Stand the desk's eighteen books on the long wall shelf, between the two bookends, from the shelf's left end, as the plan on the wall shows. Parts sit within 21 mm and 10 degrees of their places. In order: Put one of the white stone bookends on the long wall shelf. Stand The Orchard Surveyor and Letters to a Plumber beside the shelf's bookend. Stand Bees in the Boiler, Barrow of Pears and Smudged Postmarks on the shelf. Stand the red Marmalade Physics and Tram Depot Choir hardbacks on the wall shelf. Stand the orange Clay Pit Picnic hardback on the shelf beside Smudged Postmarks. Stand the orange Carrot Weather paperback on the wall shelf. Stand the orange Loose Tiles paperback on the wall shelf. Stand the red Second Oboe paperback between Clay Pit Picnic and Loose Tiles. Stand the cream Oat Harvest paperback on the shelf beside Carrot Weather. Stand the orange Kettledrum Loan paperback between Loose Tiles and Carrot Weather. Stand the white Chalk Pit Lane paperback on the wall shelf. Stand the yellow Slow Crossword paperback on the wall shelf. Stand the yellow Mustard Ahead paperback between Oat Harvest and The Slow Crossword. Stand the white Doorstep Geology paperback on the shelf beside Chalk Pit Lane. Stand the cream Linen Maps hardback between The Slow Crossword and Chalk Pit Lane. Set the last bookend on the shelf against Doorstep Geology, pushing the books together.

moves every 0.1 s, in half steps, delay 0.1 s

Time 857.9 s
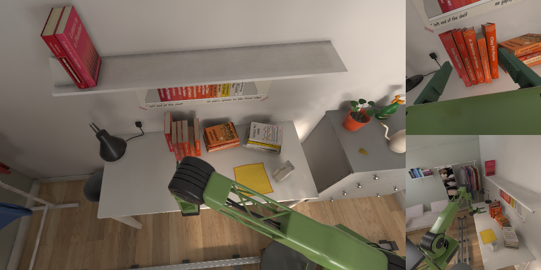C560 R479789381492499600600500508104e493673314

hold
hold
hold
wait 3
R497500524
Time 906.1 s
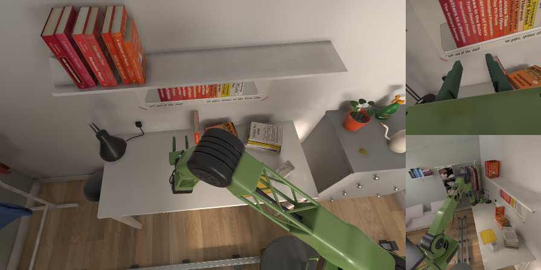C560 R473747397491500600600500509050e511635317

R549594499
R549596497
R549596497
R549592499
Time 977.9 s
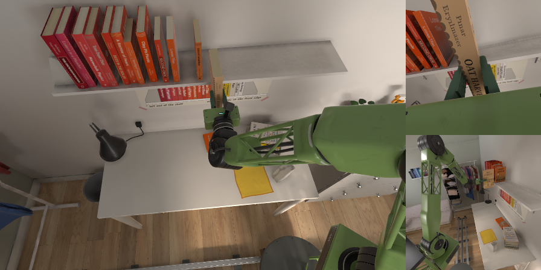C560 R514646388491500600600495509028e585559285

R496446499503500507500
R498474500
R498492500502500500500
hold
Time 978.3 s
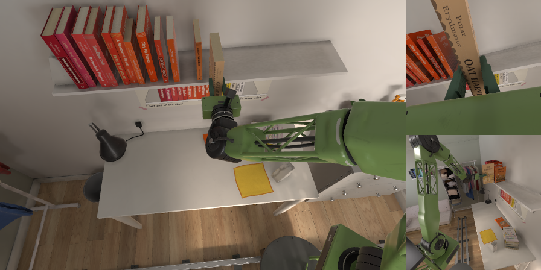C560 R513634388492500600600500508028e592556281

hold
hold
hold
hold
R497500520
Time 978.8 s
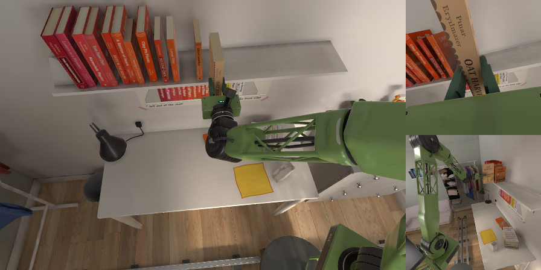C560 R513634388491500600600500509028e592556281

R496502542
R494504568
R493504580
R491506590
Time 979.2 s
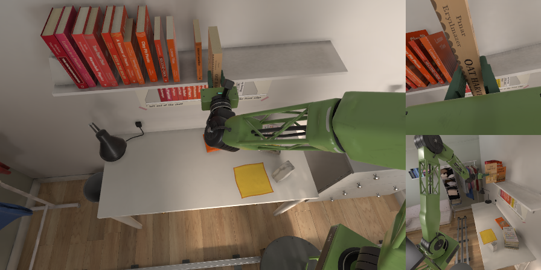C560 R512634399491500600600500509028e590558286

R491506594
R493506594
R493506590
R493512578
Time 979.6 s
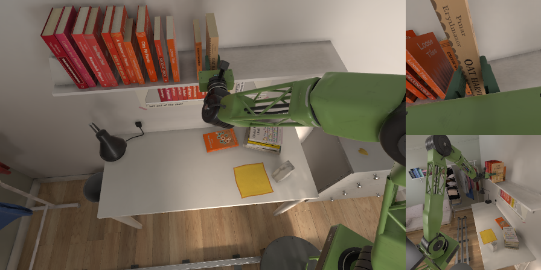C560 R510636419492500600600500508028e585563297

R494520560
R497524536
R500526516
R499514504
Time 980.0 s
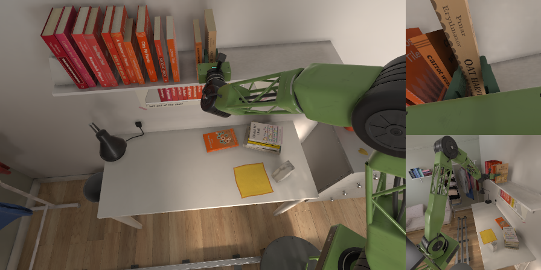C560 R509641431491500600600500509028e582568307

hold
hold
R498504500496500499510
R498502500496500499508
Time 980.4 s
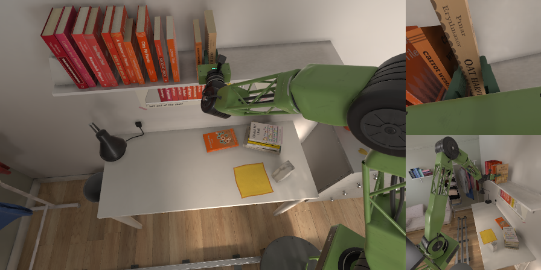C560 R509642431491499600600500509028e581569308

hold
R502498500
R500498500
R501496496
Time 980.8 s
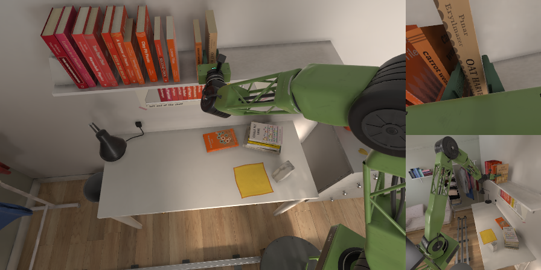C560 R509642431491500600600500509036e581569308

R501496478
R504498454
R508500430
R510504419
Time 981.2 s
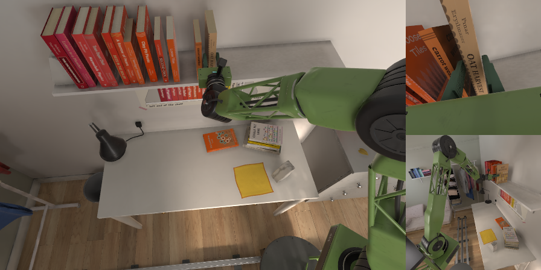C560 R510641424491500600600500509036e582567305

R507518424500500498500
R505534438499500496500
R504562456497500490500
R504586468497500481509
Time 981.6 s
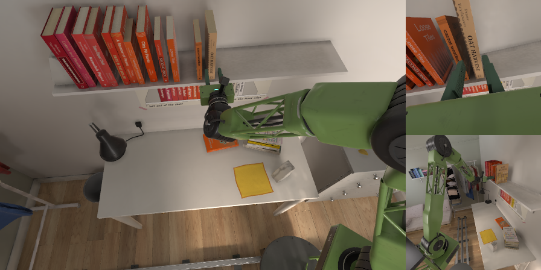C560 R511647409491501600600498509036e582564297

R501600476495500477500
R501602478493500477500
R502598484493500479500
R501594494495500479500
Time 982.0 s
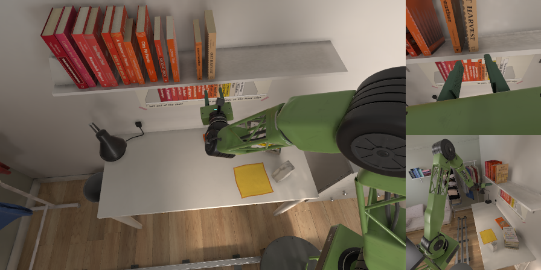C560 R512668403491506599598481510045e573569300

R500592516495498479500
R497594534495498479500
R497592552495500481500
R494588560495500481500
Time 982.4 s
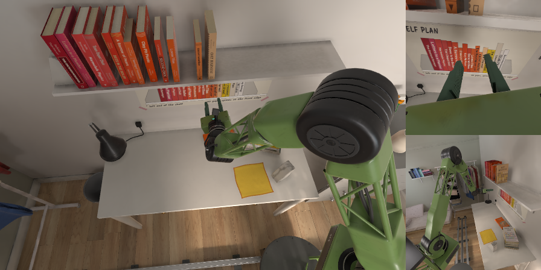C560 R512688408492511599594467512045e563579310

R495582564494500483500
R496578568496498483500
R494576572496498483500
R494576572494498483500
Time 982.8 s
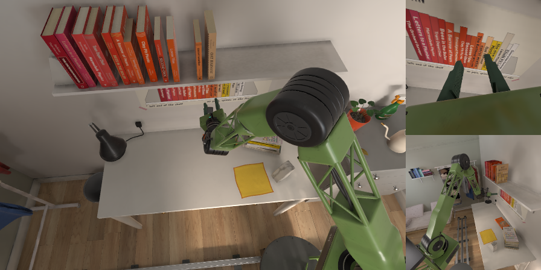C560 R511707422493516599588455513045e555592324

R494570568496498485500
R495564564496500485500
R495550550497500490500
R497532532499498494500
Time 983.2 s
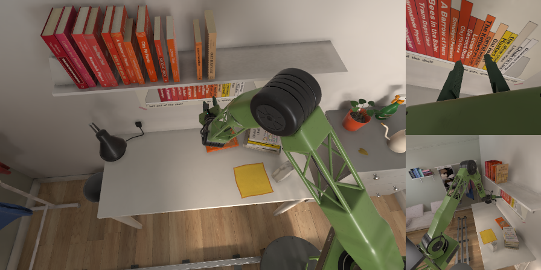C560 R509721437495520598583446515045e551605338

R500514514499498496500
R499504504
hold
hold
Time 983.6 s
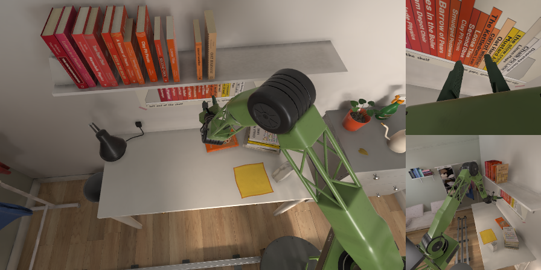C560 R509724440495520598581444516045e550608342

hold
R500500500 B496497503
B489491508
B480483514
B471477519
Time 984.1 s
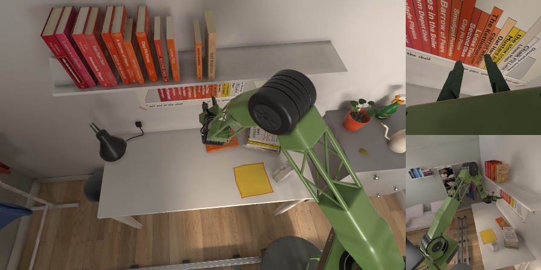C560 R509725439493520598581444517045e552609341

B464472524
B458468528
B453466531
B449464534
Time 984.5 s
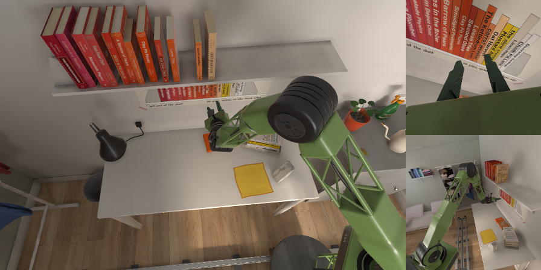C560 R515725429487520597580444523045e564608334

B446464535
B444465535
B444467535
B446470534
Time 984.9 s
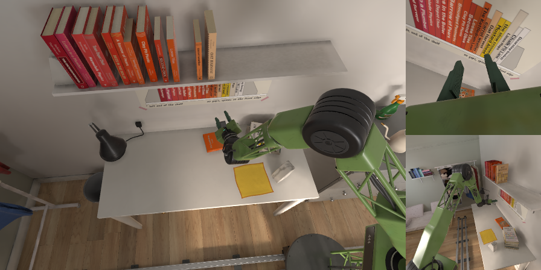C560 R524724413477520595577444531045e583608324

B450474532
B455478528
B461482524
B468487519
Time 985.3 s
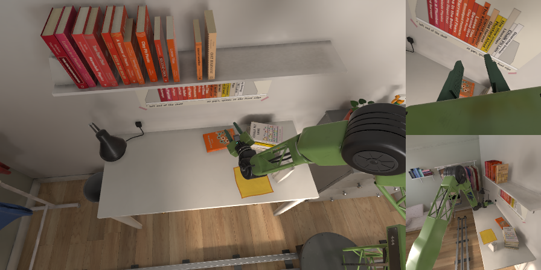C560 R534724397467520592573444538045e601608313

B476491514
B486494509
hold
hold
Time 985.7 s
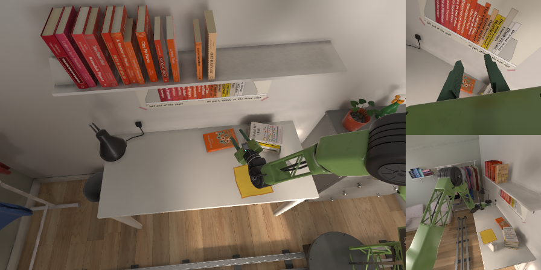C560 R539724388463520591572444542045e610608308

hold
hold
hold
hold
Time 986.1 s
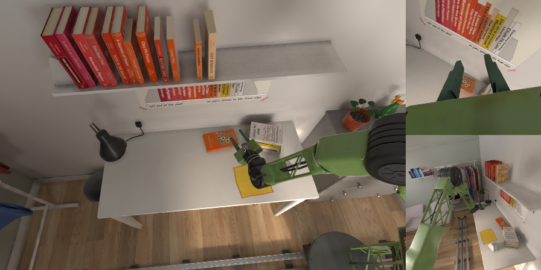C560 R539724388463520591571444542045e609608308

R499520508501500496500
R495544518501500490500
R492570527502500484500
R492582531503498482500
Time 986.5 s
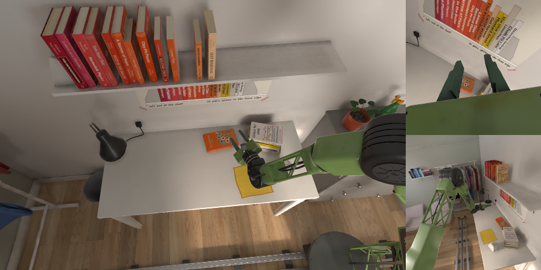C560 R538729390464521591569441541045e607612310

R491592533501498480500
R491594535501500478500
R491594535503500478500
R491596535501498478500
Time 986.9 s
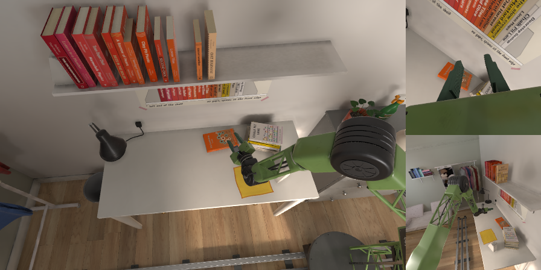C560 R536748397467525591560431541045e600627318

R491596535501498478500
R493594535503498478500
R491594535503498478500
R491594535501500480500
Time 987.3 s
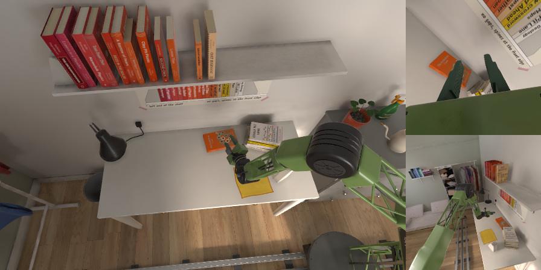C560 R535769405471529591546421540045e593645325

R491594533501500480500
R493594535501498478500
R493590535503498480500
R494580531503498482500
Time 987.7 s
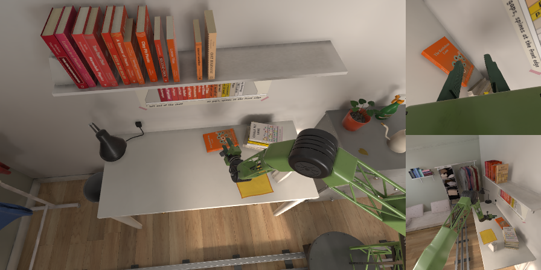C560 R533790413475533591533414540045e589663332

R495564522500500486500
R496542514499500490500
R497518506
hold
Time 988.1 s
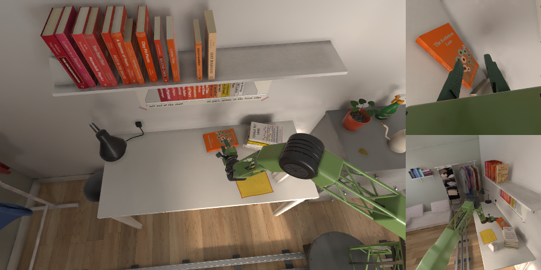C560 R531804418479535591523411539045e587677336

R500500500
hold
hold
R500498500
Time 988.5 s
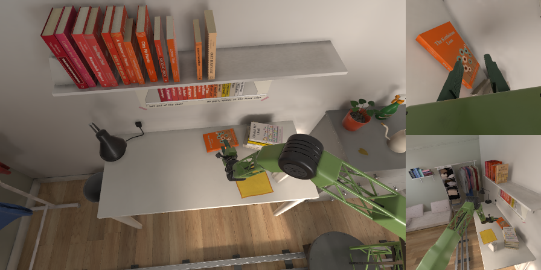C560 R531805419479535591523411539045e586678336

hold
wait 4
R500502500
hold
hold
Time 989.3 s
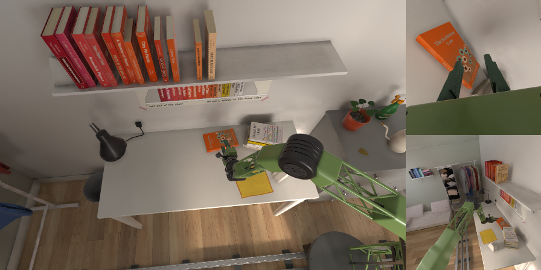C560 R532805419479535591523411539045e586678336

hold
R497510522503498492500
R494520546504494484500
R490534571505490477500
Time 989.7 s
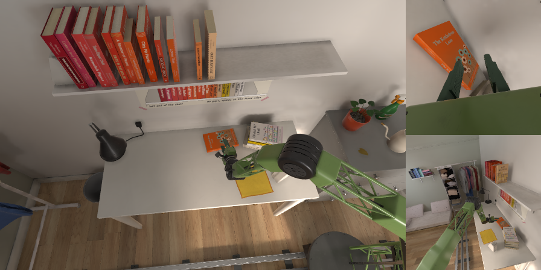C560 R531807422479534592518409538045e587679337

R488538583506490473500
R486548581506490473500
R488548571507490477500
R494542546504492484500
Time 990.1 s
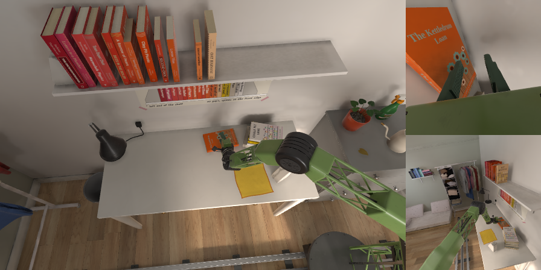C560 R529815439480535592498406535045e590692346

R495536518
R490520482500500498500
R480516457
R469514431498502500500
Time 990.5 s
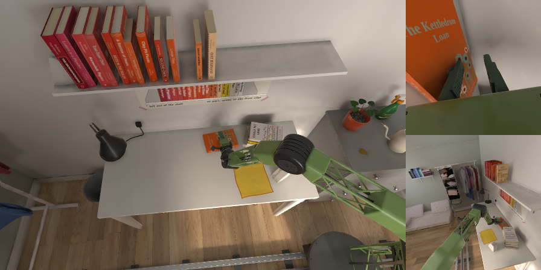C560 R527820441480534592492406533042e590701349

R465512416
R464512410498502500500
R464514410498504500500
R466514410496504499500
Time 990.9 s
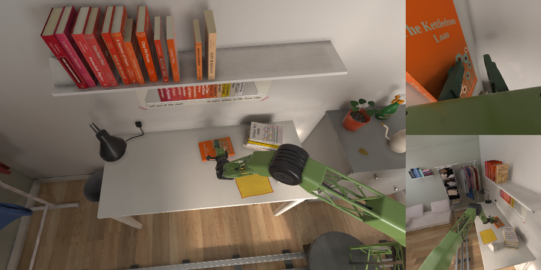C560 R520820424481533593493405532043e583700338

R469514409
R473512407496502499500
R477514408496504499500
R481514406496504501500
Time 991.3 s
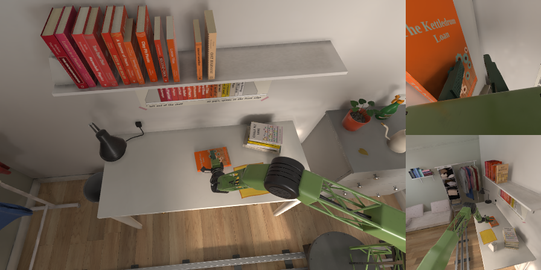C560 R513820406484533593494405532043e576699324

R487514405496504501500
R493514404496504499500
R499514405
R502514403496502499500
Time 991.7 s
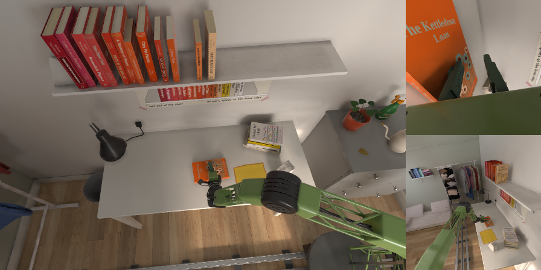C560 R510820387486532594495405532043e571698311

R504512404496504499500
R504512404
R502514403496504499500
R504512404496504499500
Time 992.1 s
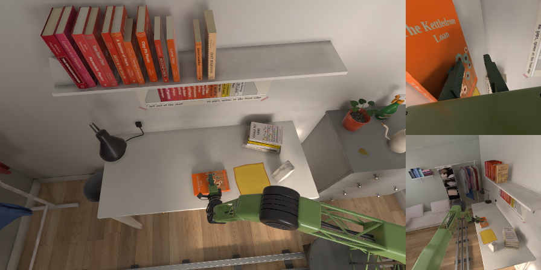C560 R510820367488532594496405532043e566695297

R504512404496504499500
R503512406496504499500
R503514409
R503512424494502497500
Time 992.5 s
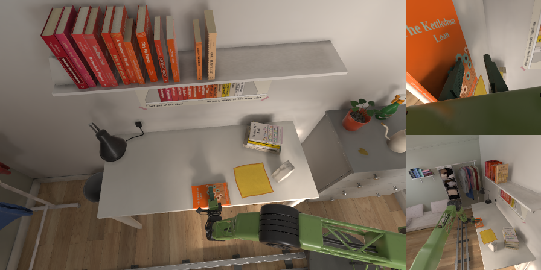C560 R511820347490532594497405532043e563694282

R504510444
R503496464496502499500
R504484474
R504482470500500500500
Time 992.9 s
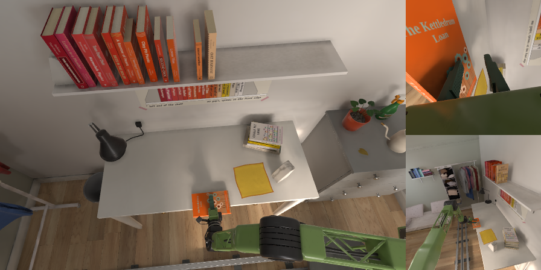C560 R511819337492533594497406533045e562692272

R504486456504500501500
R505494436510500501500
R507500422512502502500
R508502416512500502500
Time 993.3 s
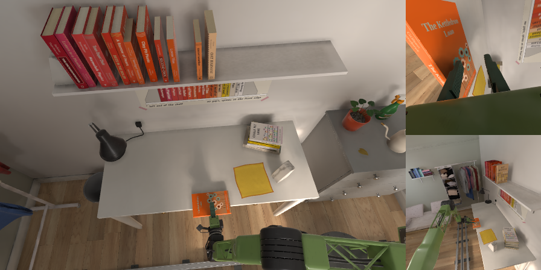C560 R512817326491529595497404529045e561691264

R509502422512500502500
R508502441510500501500
R504502460508500501500
R501500482
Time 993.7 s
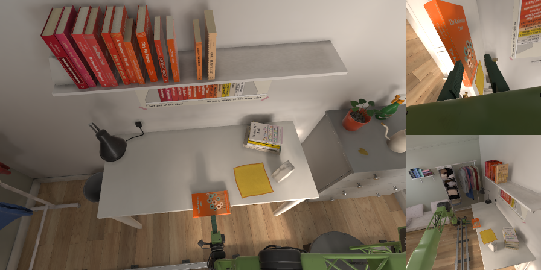C560 R513817311491521597498402521045e560695250

R501500494
R500500500
hold
hold
hold
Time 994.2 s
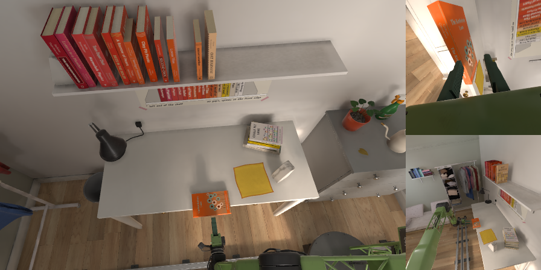C560 R513817309491520598498402520045e560696248

hold
R501520506506500499500
R500540512514500500500
R501556518520500503500
R501554522522498503500
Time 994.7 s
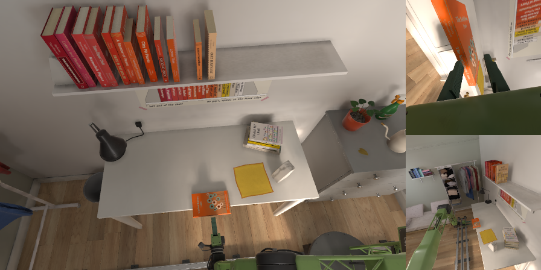C560 R513823311491514599498401514045e559703249

R498542530518498503500
R496524540510500501500
R495506548
R495502552
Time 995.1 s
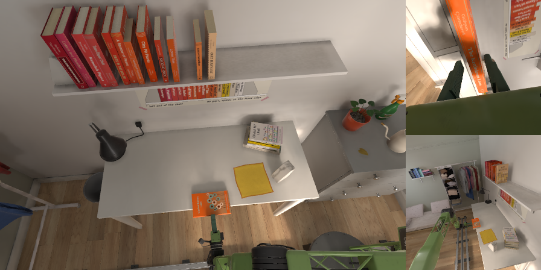C560 R513830319491503600500400503045e559719254

R496502546
R497500538
R497500522
hold
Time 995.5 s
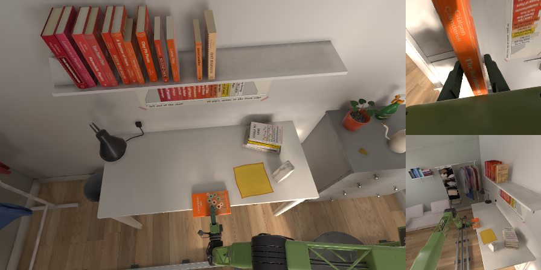C560 R512830328491503600500400503045e559720262

R500500500
R500500500500498500471
hold
R502500500
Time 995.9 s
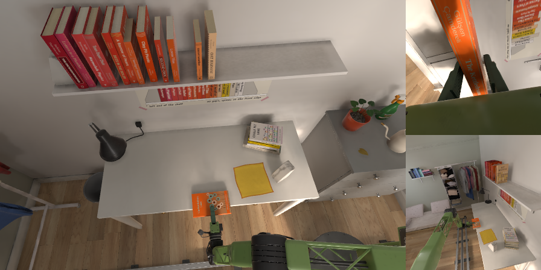C560 R512830328490503599500400503038e559720262

hold
hold
hold
hold
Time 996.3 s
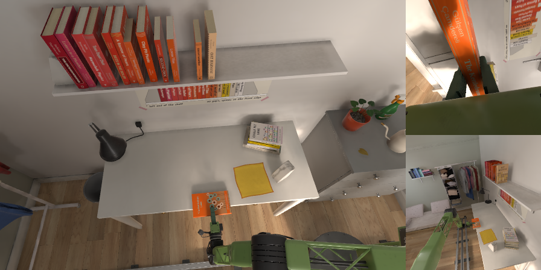C560 R512829329490501599500400501026e559720263

hold
R501482494
R499458492496502501500
R494424501499502508500
